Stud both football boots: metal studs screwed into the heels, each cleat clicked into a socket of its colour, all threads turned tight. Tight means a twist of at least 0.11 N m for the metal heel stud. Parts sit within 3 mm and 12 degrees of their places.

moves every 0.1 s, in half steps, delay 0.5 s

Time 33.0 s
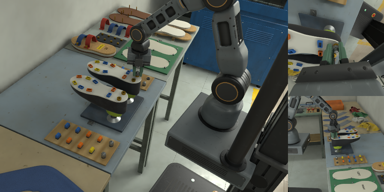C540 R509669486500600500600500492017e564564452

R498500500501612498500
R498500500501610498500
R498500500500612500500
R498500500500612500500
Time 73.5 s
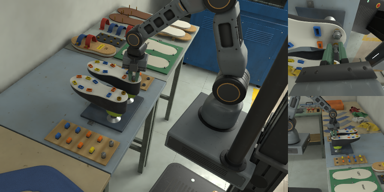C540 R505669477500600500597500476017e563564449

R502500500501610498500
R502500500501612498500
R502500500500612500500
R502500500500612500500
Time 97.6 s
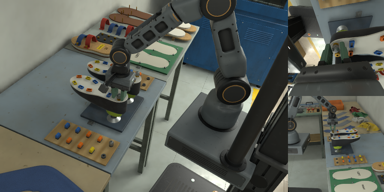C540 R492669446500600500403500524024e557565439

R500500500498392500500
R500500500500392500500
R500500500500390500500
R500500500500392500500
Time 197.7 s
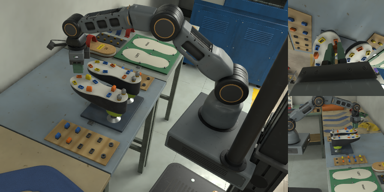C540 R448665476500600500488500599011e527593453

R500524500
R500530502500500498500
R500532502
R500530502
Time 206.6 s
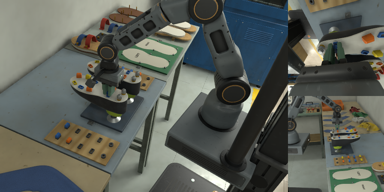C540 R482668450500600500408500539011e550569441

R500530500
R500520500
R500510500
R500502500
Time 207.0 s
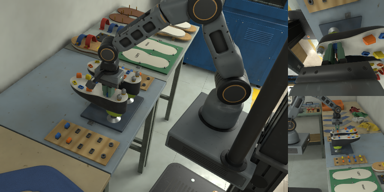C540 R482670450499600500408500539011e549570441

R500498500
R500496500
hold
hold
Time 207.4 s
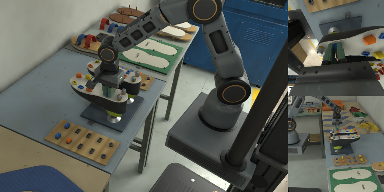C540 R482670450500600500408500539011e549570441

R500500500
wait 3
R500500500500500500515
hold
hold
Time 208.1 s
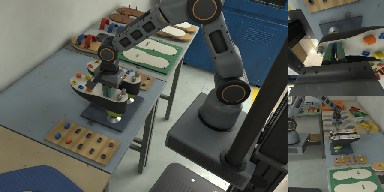C540 R482670450500600500408500539011e549570441

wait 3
R500494500
R500478500
R488468493
R461468475
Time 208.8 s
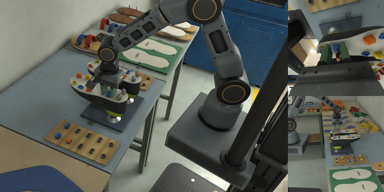C540 R482669450500600500408500539026e549569441

R434480458
R417494448
R410508446
R408522444
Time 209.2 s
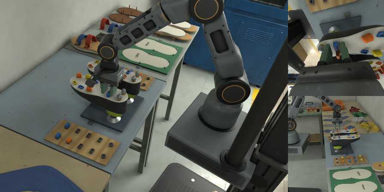C540 R482666450500600500408500539026e551569441

R410536446
R415550449
R423562453
R435576460
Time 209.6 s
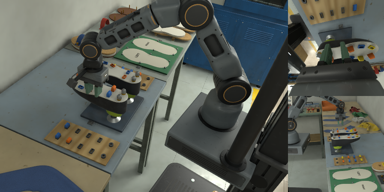C540 R466663440500600500408500539026e543573438

R449586467
R464590478
R479582489
R491558496
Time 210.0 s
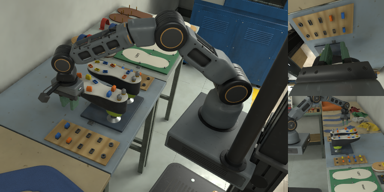C540 R447671429501600500408501539026e527590433

R498536499
R500518500
R500508500
hold
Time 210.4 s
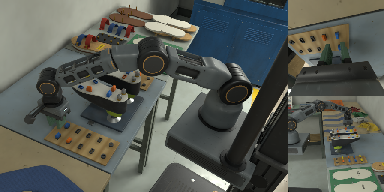C540 R437688423501600500408501539026e517611429

hold
hold
hold
hold
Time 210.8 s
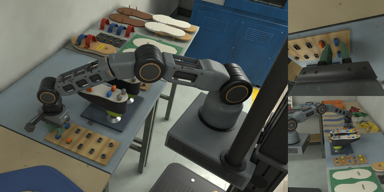C540 R436697422500600500408500539026e515617429

R500512502
R501524504
R501528504502498500500
R500526502
R500520500
R498510500500500502474
R500504500
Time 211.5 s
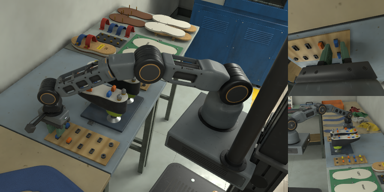C540 R436699422500600500408500539026e515618429

hold
R500500500
hold
hold
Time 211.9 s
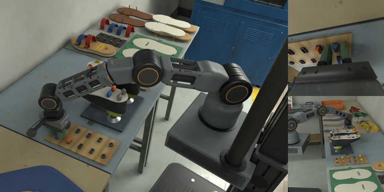C540 R436704423500600501408500538026e514622429

R500498500
R500482500
R500462500
R503432503500488500500
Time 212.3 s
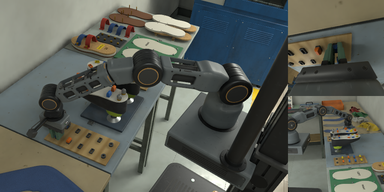C540 R436704423499600501408499538012e514622429

R507408511500474498500
R514394525500462498500
R524394539498452499500
R534400555498442500500
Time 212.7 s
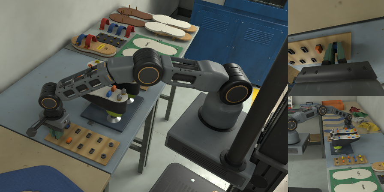C540 R436701423499600501408499538011e514621429

R543414568500438500500
R551430580500438498500
R557446589500438498500
R561462596500440500500
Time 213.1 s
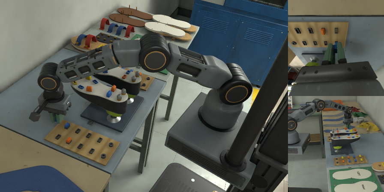C540 R438681426500600500401500516011e518608430

R561474598500446500500
R560492592500456498500
R553506584501468498500
R538514561502484500500
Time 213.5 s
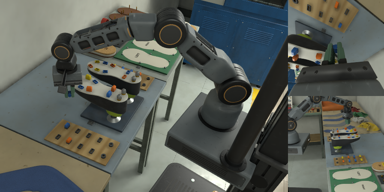C540 R448663442499600500405499470011e528589437

R521518534500494500500
R508514515
R501506506
hold
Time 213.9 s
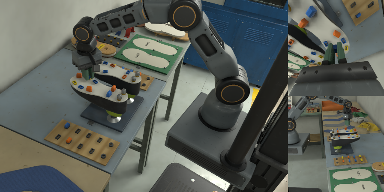C540 R460659460499600499421499439011e538578446

hold
hold
hold
hold
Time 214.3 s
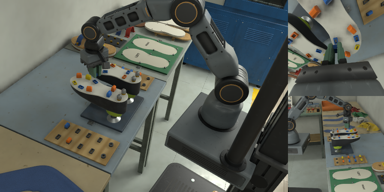C540 R466662469500600500426500433011e541577449

R500512500
R500524500
R500526500
R500520500502502500500
R500516500
R500514500500500500500
R500516500
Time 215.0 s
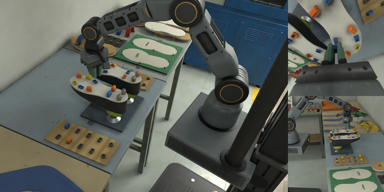C540 R466662469500600500426500433011e540577449

R502520500
R502524500
R502532500
R500532500
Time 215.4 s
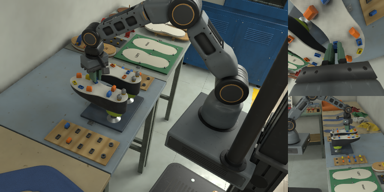C540 R466668469500600501425500433011e539579449

R500530500
R500520500
R500508500
R500502500
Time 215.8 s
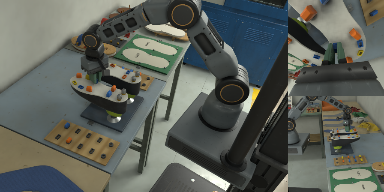C540 R466669469499600501426500433011e538579450

R500496500
hold
hold
hold
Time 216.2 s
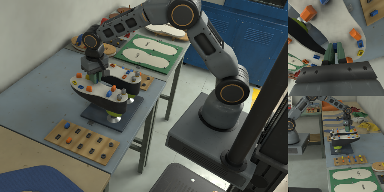C540 R466669469499600501426500433011e538580450

R500500500
hold
hold
hold
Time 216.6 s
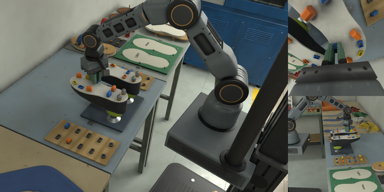C540 R466669469500600501426500433011e538579450

R500500500500500500515
hold
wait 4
R500494500
R500476500
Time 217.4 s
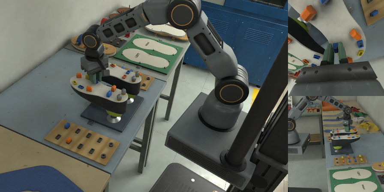C540 R466669469499600501426500433020e538579449

R497456495500504500500
R487438481500518500500
R472436460500532500500
R453454435500542500500
R441484418500552498500
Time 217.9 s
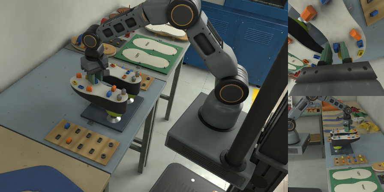C540 R466669469500600501426500433026e538579450

R438520414500558500500
R444552423500560500500
R453574433500562500500
R460592448500562502500
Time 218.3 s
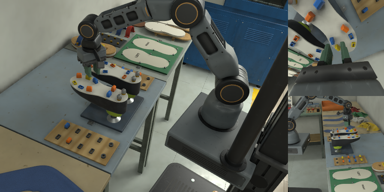C540 R463657465500600501417500444026e540577447

R470604460500558502500
R481606472500550500500
R488602484500542500500
R494590491500530502500
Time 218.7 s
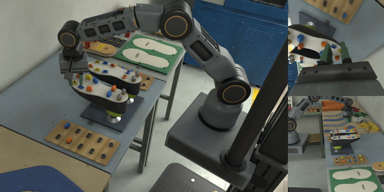C540 R451658449500600500403500477026e530586440

R497564497
R500538500
R500518502
R500508500
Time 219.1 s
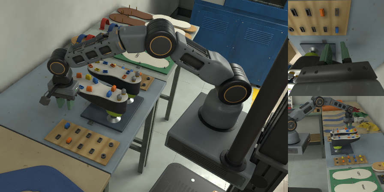C540 R442681437501600500403501526026e521600436

R500502500
hold
hold
hold
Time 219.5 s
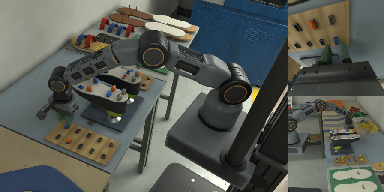C540 R441695436500600500408500539026e517608435

hold
R500512502
R500524502498502500500
R500528502
R500526500500500500500
R500520500
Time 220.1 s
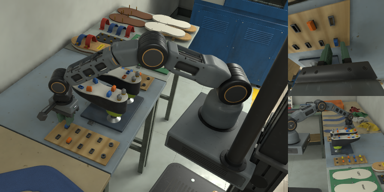C540 R441697436500600500408500539026e517609435

R500514500500500500474
hold
hold
hold
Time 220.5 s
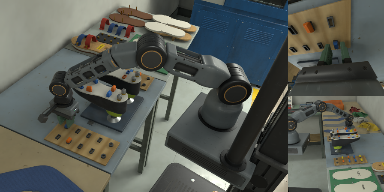C540 R442701436500600500408500539026e516611436

hold
hold
R500496500
R500482500
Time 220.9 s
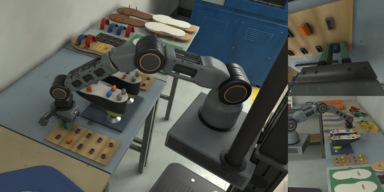C540 R442704436500600500408500539020e515613436

R500462500
R500432502500494500500
R503408503500482500500
R507394511500452500500
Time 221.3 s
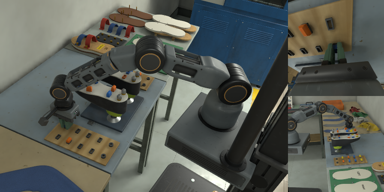C540 R441704436500600500408500539011e515613436

R508390517500422498500
R510398522500410498500
R513406530500406500500
R523418542500404500500
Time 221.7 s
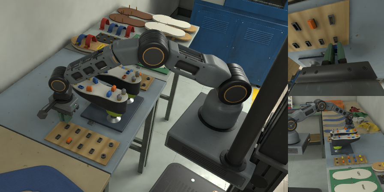C540 R441695436500600500407500537011e517608436

R528430555500404498500
R534460570500414498500
R537494573498430499500
R526518549500458500500
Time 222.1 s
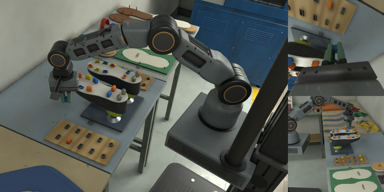C540 R443672440500600500401500487011e523595437

R512528522
R503520505
R500510502
hold
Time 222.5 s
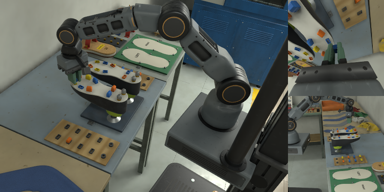C540 R450657452500600500433500425011e531586442

hold
R500500500
hold
hold
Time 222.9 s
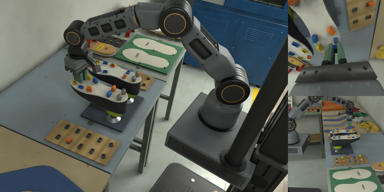C540 R453662459500600500448500414011e532584445

R500510500498498500500
R500522500
R500524500
R500520500
R500516500
R500516502
